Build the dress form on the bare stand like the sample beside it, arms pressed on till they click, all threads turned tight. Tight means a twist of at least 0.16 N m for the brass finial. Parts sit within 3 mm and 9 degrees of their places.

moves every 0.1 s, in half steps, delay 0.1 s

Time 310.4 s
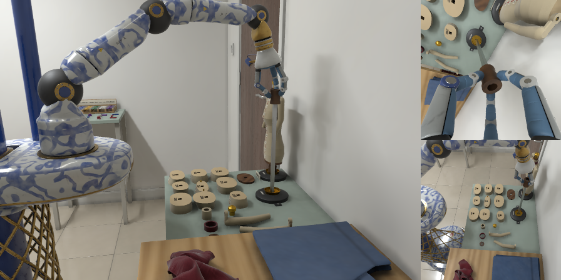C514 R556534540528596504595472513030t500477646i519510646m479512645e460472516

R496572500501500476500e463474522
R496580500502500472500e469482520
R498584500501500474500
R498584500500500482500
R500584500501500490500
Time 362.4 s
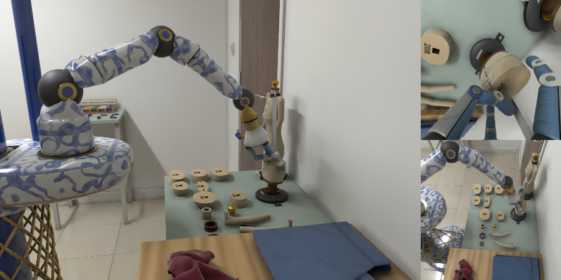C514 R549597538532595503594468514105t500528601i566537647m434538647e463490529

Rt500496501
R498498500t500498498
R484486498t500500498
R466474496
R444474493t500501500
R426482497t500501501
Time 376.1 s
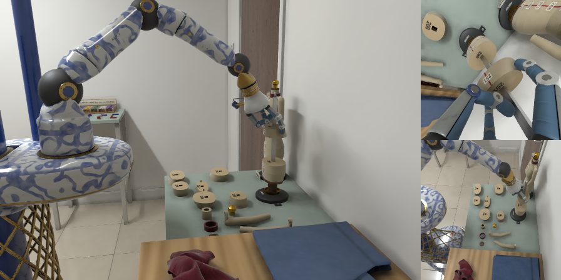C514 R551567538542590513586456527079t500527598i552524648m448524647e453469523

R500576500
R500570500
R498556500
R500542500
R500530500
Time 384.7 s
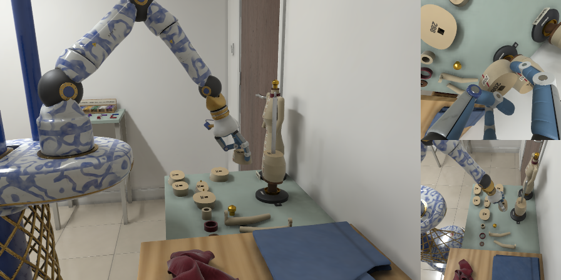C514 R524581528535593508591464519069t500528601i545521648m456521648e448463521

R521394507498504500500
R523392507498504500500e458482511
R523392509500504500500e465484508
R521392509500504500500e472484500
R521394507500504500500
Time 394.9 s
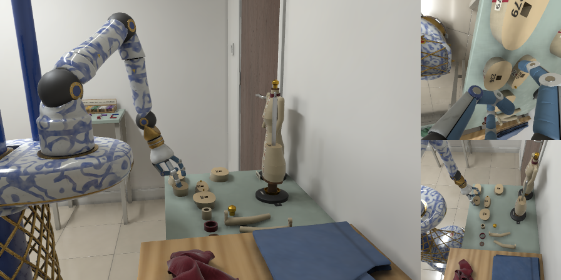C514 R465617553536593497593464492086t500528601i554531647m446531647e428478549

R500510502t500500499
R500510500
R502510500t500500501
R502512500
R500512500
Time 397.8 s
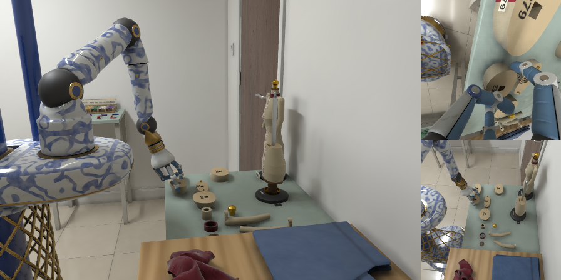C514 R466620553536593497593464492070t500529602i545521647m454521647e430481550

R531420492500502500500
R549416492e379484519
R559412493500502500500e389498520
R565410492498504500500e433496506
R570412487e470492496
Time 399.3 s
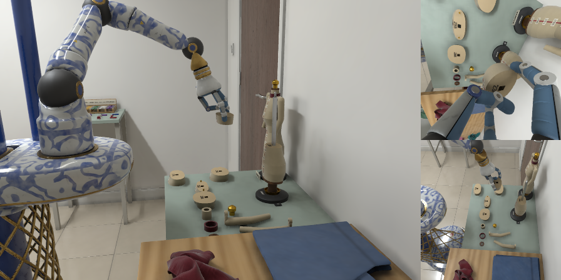C514 R511552546535593494592464486070t500529602i545521647m454521647e413465544

R570414489500502498500
R570416489500502498500
R570422489
R572440489500502500500
R574458489
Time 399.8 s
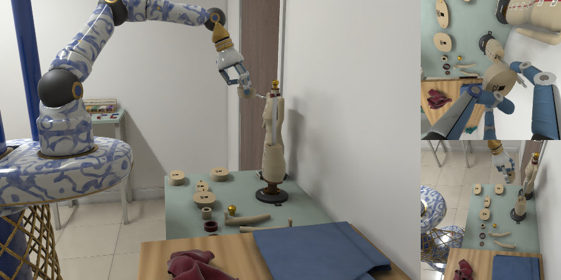C514 R530529543535593493592464484070t500529602i545521647m454521647e426465540

R574482489502502498500
R572500489
R562508490e562538488
R549508492
R527504497
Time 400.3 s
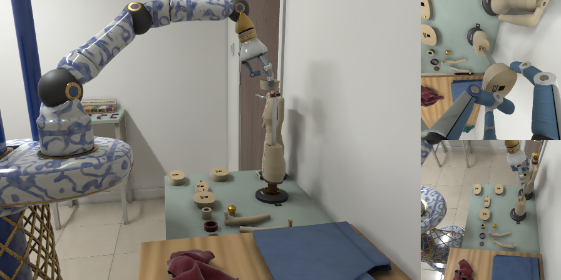C514 R547525540535594493592465483070t500529602i545521647m454521647e446473535

hold
R500500500
hold
hold
R500504502499500496500
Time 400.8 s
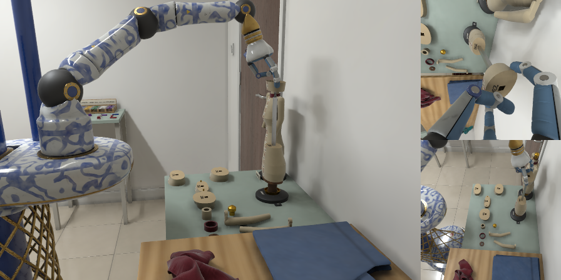C514 R552526540535593494592464483070t500529602i545521647m454521647e449475534

R498506504497502492500
R497508506
R498510502499500496500
R500512500
R500512500
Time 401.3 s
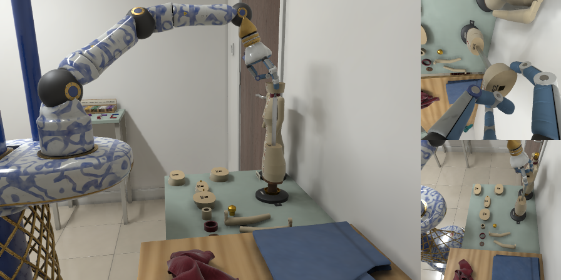C514 R552528541539592492590460483070t500529602i545521647m454521647e446475536

R500512500
R500512500
R500510500
R500510500
R500510500
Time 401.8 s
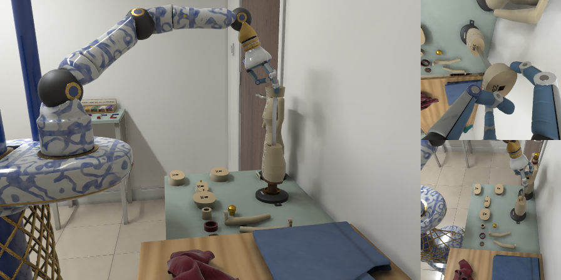C514 R552530541539592492590460483070t500529602i545521647m454521647e446476537

R500510500
R498510500
R498512498
R500512498
R500510500
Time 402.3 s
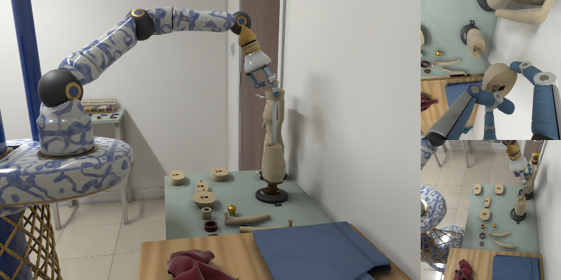C514 R552534540539592492590460483070t500529602i545521647m454521647e445476538

R500506500
hold
hold
hold
R500516500499500494500
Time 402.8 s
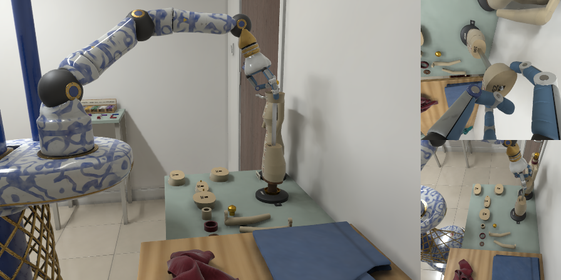C514 R552535541539592492590460483070t500529602i545521647m454521647e446477538

R500534500498502488500
R498552500496502481500
R498564500495502477500
R498572500495502477500e469528538
R498576500496502481500e480534534
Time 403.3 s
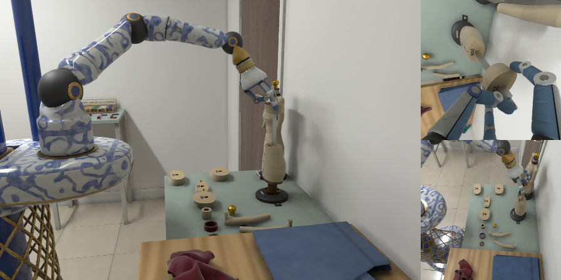C514 R552547541552585489583447483069t500529602i545520647m454521647e440479544

R500580498497500490500e495534524
R500580498e508532513
R500572498e513530508
R500562498
R500548500
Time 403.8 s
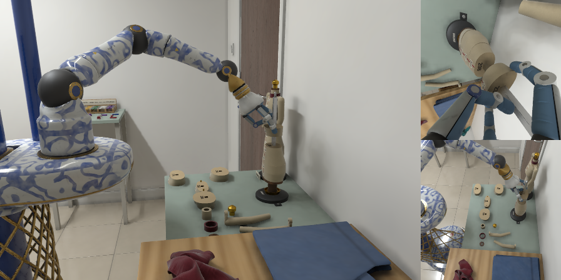C514 R552567541557581487579441484069t500529602i545520647m455521647e439487549

R500536500
R500528498
R500522498
R500514498
hold
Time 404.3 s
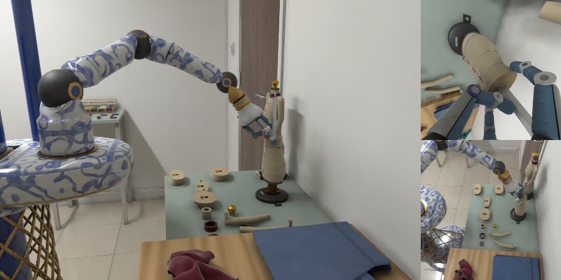C514 R552575540557581487579441484069t500529602i545520647m455521647e441491550

hold
hold
Ri509505500m490506500
Ri518510498m482510498
Ri519511497m480511497
Ri514510498m485510497
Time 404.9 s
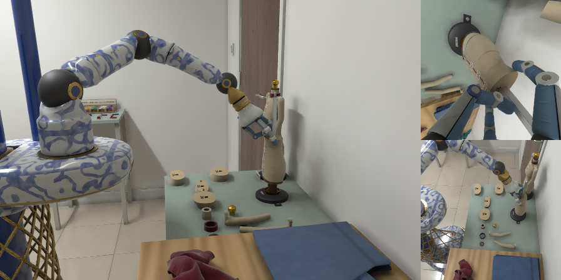C514 R552576540557581487579441484080t500529602i552524647m448525648e441492550

Ri504506500m497505500
Ri498503502m503502501
Ri496501502
Rt500499499i496500501m504500501
hold
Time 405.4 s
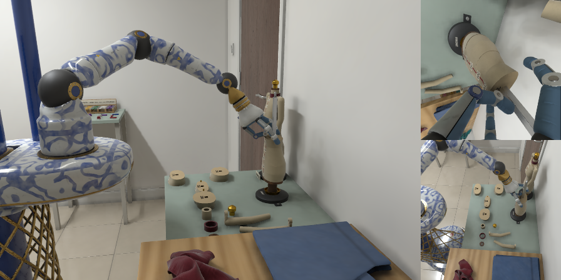C514 R552576540557581487579441484098t500529602i562534646m438534646e441492550

hold
hold
R483486504t500500501
R467472508t500501500
R442472513t500500497
R424486513
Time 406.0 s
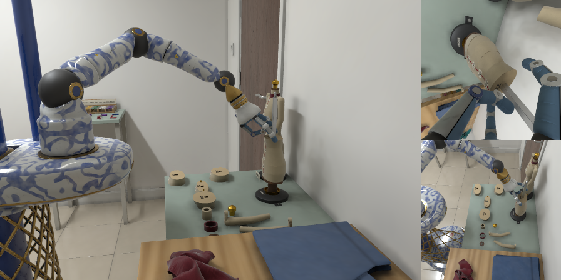C514 R549573541557581488579441484095t500528602i560534646m440534647e438489550

R411508503501498504500e438464508
R406528490501496508500t500499499e452458496
R410546479501494510500e478452479
R415560471502494514500e506450465
R419566468502494514500
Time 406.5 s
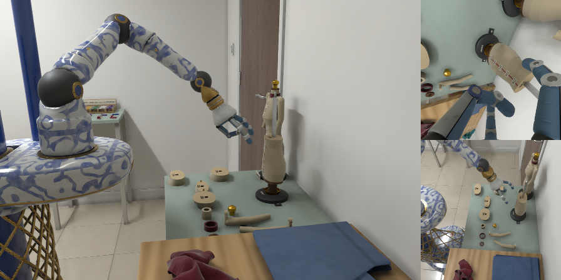C514 R526577541555583490582444486094t500527598i560534646m440534647e425477550

R420566466502492514500t500500501
R420566466502492516500
R422564466502492516500t500501502
R421564468502492514500
R425562470502492514500t500501502
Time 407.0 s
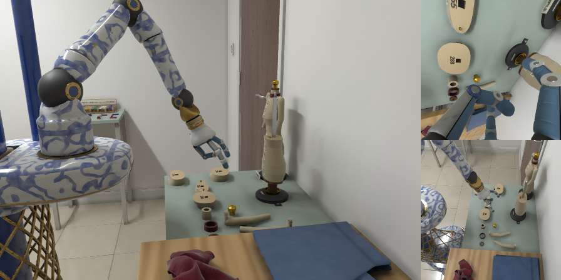C514 R504595532544589495589455491094t500527599i560534646m440534647e440465531

R435562476502492512500t500500501
R448562483503494510500t500499498
R469556490t500499497
R488548497
R498528500
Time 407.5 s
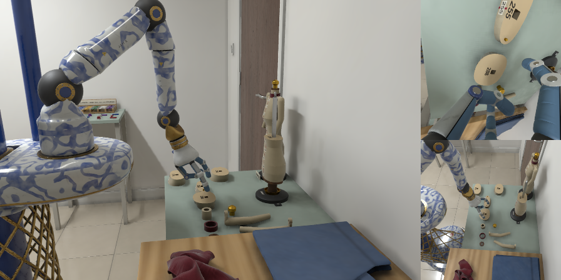C514 R489611527537593498593463496094t500527599i560534646m440534647e458472520

hold
hold
hold
R500500500t500500501
R500504498
R500508498t500501502
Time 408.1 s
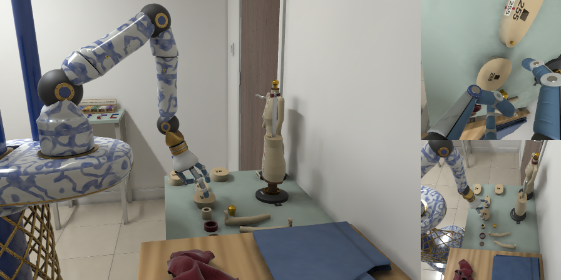C514 R489614527536593499593464495094t500527598i560534646m440534647e460475520

R500510498500500502500
R498510498t500501502
R498510498t500500501
R500510498500498500500t500499498
R500510498t500499497
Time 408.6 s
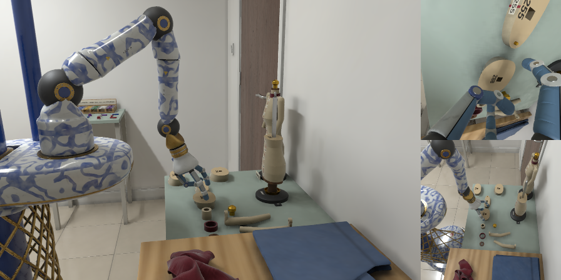C514 R488617526536593498593464495095t500528601i560534646m440534647e462477520

R498510498
R498510500
R500510500
R500510498
R500510498t500500501
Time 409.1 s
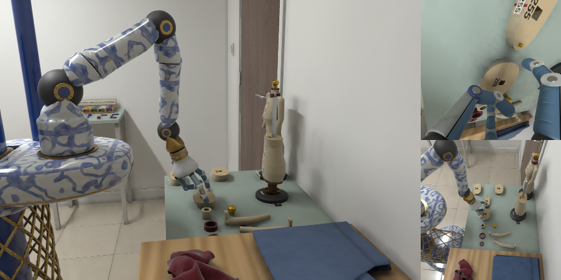C514 R488620526535593499593464496094t500527598i560534646m440534647e464480520

R500510500
R500510500
R500510500t500501501
R500510500t500501502
R500510500
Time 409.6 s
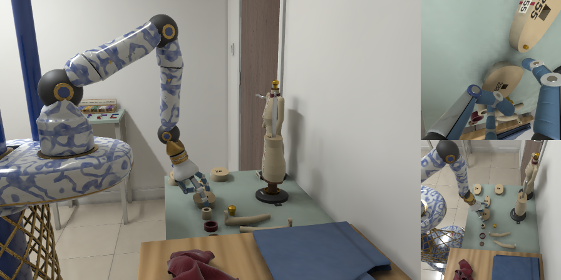C514 R488623526535594499593465496094t500528599i560534646m440534647e466483520

R500510500
Rt500499498
Rt500499497
hold
hold
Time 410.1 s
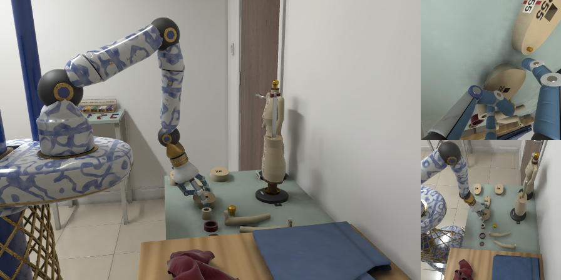C514 R488625526535593499593464496094t500527598i560534646m440534647e467485520

Ri490495500m509495500
Ri482490501m517490501
Rt500500501i483490501m516491501
Ri480489500m520490500
Rt500500501i479491499m521492499
Rt500500501i480493499
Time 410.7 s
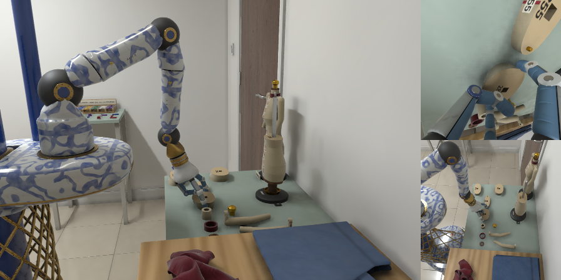C514 R488624526536593499593464496081t500527599i552527647m447527647e467484520

Rt500501501i480495499m520495499
Rt500501502
Rt500501502
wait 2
R498480500
R500458500
R504438500
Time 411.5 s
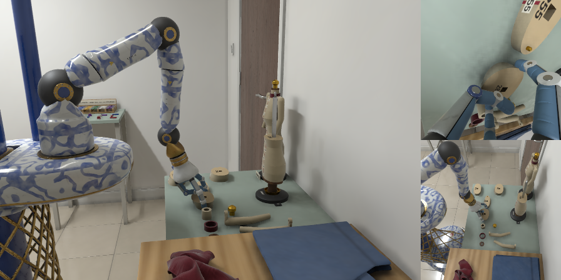C514 R488623526535593499593465496080t500529602i552525647m448525647e466483520

R510426501
R522416505
R533408506
R543404509
R549404512
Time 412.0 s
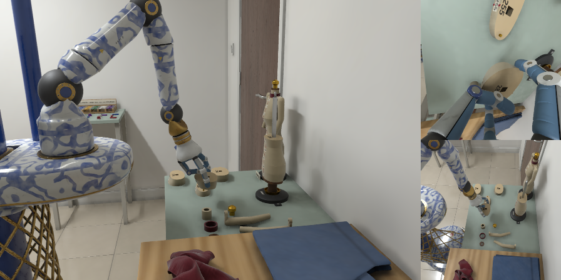C514 R493603526535593499593465496080t500529602i552525647m448525647e452465519

R551404514
R551404514
R551402512
R551402508
R551404508
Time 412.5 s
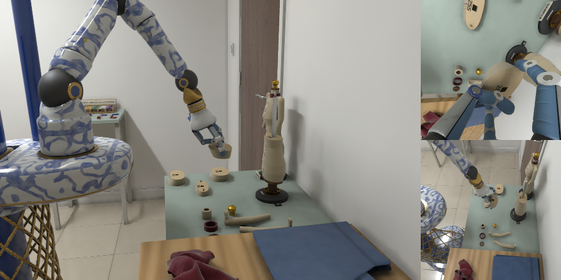C514 R506577530535594500594465496080t500529602i552525647m448525647e429457530

R551404508
R551404508
R551404508e498500502
R553404511
R553406513
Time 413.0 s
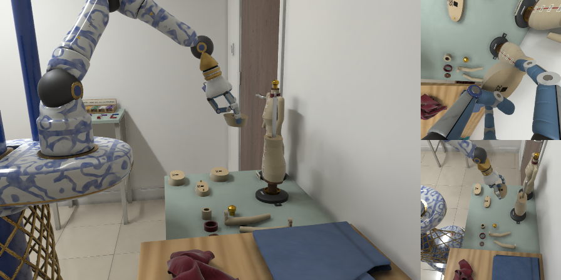C514 R519551533535594499593465496080t500529602i552525647m448525647e424456530

R553406511
R553412511500500500500
R559430511
R567452514
R570476517
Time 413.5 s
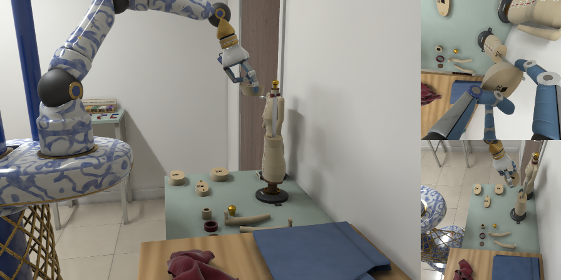C514 R533527536535594498594465496080t500529602i552525647m448525647e431458529

R570496517
R561508514
R549510510
R528506505
hold
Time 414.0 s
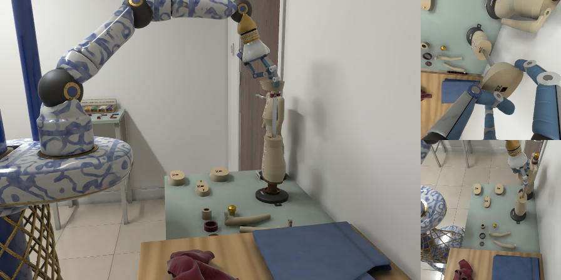C514 R550526540535594498594465496080t500529602i552525647m448525647e447468529

hold
hold
R500500500500500498500
R498502500501498494500e487496508
R496504498501496492500e481492510
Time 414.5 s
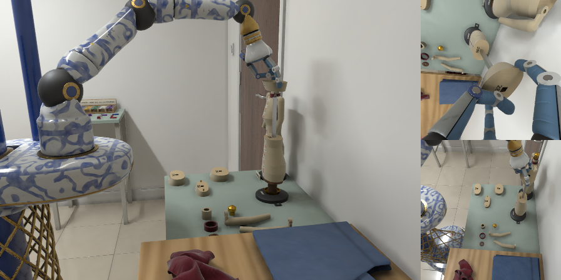C514 R551526540535594498594465496080t500529602i552525647m448525647e448469529

R496508498501498494500
R498510498500498496500
R498510500
R498510500
R500510500
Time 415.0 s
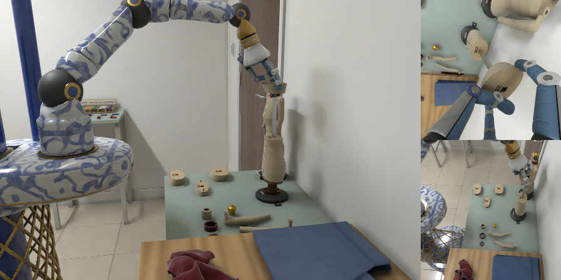C514 R550528540540592500592460498080t500529602i552525647m448525647e444467530

R500510500
R500510500
R500510500
R500510500
R500510500
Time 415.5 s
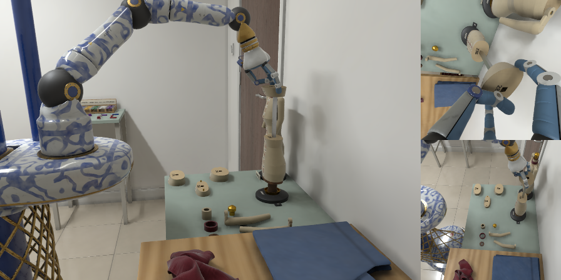C514 R550531540540592500592460498080t500529602i552525647m448525647e444468531

R498510500
R500510498
R500508500
R500508500
R500510500
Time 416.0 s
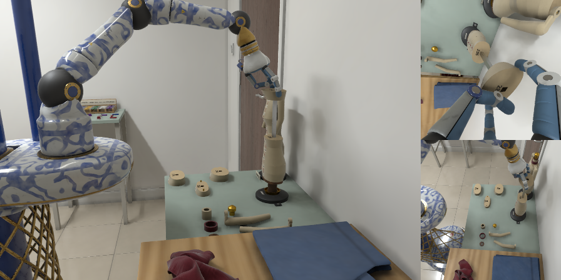C514 R550534540540592500592460498080t500529602i552525647m448525647e444468531

R500510500
hold
hold
hold
R500518500500500498500
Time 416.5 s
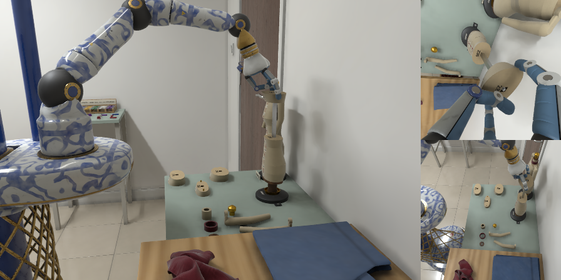C514 R550536540540592500592460498080t500529602i552525647m448525647e444469532

R500538500500500496500
R500556500501500494500
R498566500501500492500
R498572500501500492500
R498574500501500492500
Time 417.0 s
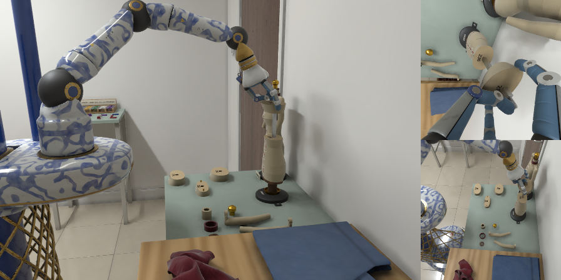C514 R550546540543590500590457498080t500529602i552525647m448525647e444470534

R500570500499500494500e504522517
R500560500499500496500e506524517
R500548500500500498500
R500536498
R500528498
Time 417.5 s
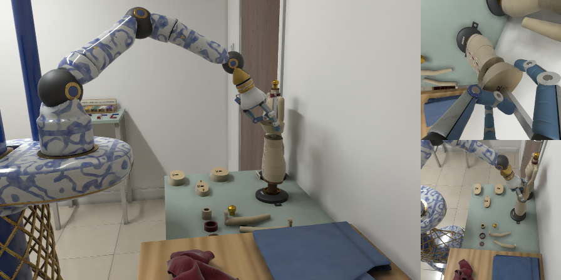C514 R550563540548588500588453498080t500529602i552525647m448525647e446475537

R500520500
R500512500
hold
hold
hold
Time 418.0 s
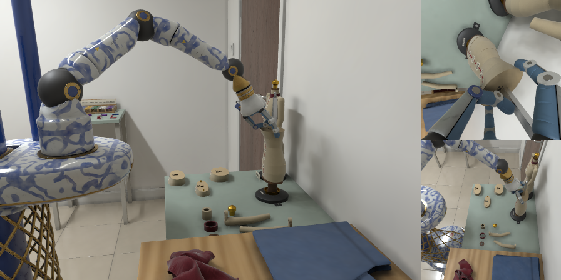C514 R550568540548588500588452498080t500529602i552524647m448525647e447477537

Rt500500501i511506500m489506500
Ri514508499m486508499
Ri517510497m483509497
Ri511508498m489508498
Ri501504500m499504500
Rt500499498i496502501m504502501
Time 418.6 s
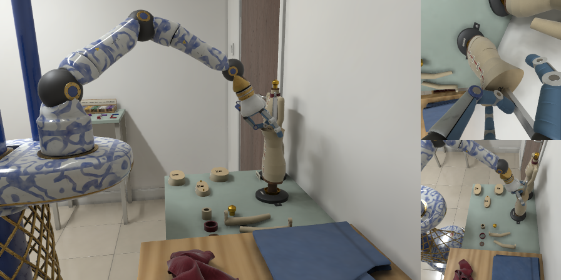C514 R550568540548588500588452498106t500529603i569535645m431536645e447477537

Rt500499497i495500501m505500501
hold
hold
R484484500i499500500m501500500
R466472500
R443472501t500500501
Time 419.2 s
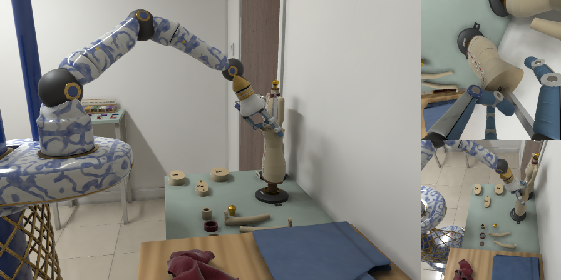C514 R550568540547588500588453498101t500528600i564536646m436536646e446476537

R427484505t500500502
R420508524498498502500t500500501
R422530545498496504500t500500498
R434550560499496506500t500499497
R447562568499494506500e475532541
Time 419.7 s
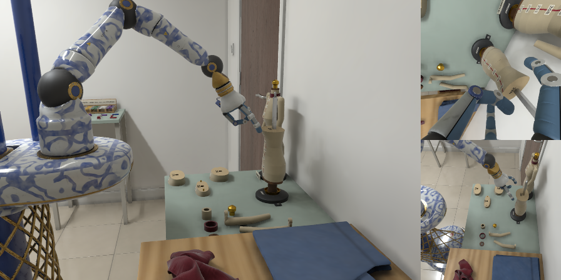C514 R531566545547588501588453500100t500528601i563536646m437536646e433468539

R455566571499494506500
R457566573499494506500
R457566571499494506500
R455566571499492506500
R455566573499492506500t500501501
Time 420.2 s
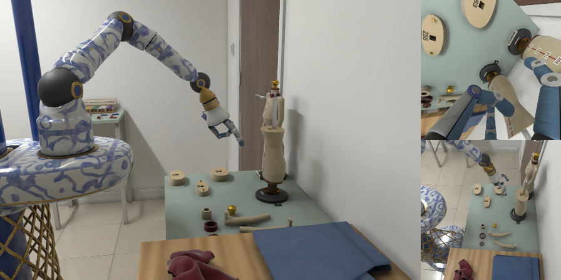C514 R518584564542591502590458504099t500527598i563536646m437536646e427478550

R455566571501494506500
R457566569501494506500t500501501
R459566567499494506500t500501501
R464564558500494504500t500500502
R472560545t500500501
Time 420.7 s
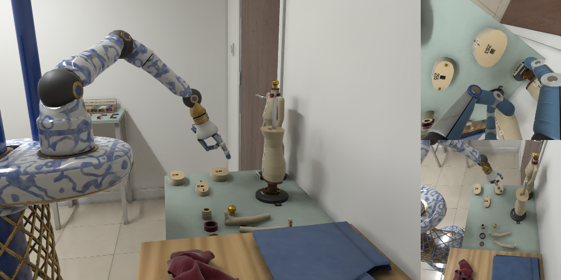C514 R507602582537593504592463510100t500528600i563536646m437536646e423493558

R485552524502498502500t500499498e500544512
R493546509e505534507
R498526502e506518503
R500508500
hold
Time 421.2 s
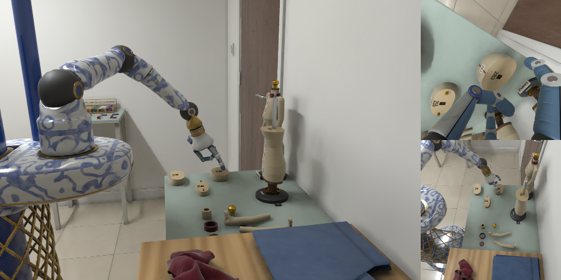C514 R503614589536593504593464512099t500527599i563536646m437536646e422503561

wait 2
Rt500500501
hold
Rt500501501
Rt500501501
Rt500501502
Rt500500501
Rt500499498
R502504498
